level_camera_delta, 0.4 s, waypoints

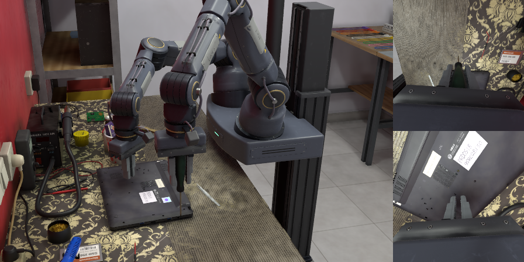R -197 691 1232, 0 100 0, -53 0 -85, 10. L -34 553 962, 0 100 0, -97 0 -24, 26. Base. Camera 747, 0 41 91, 100 -1 0

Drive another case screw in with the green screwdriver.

R505502502500433500501 L500500500500500500474 B500500500
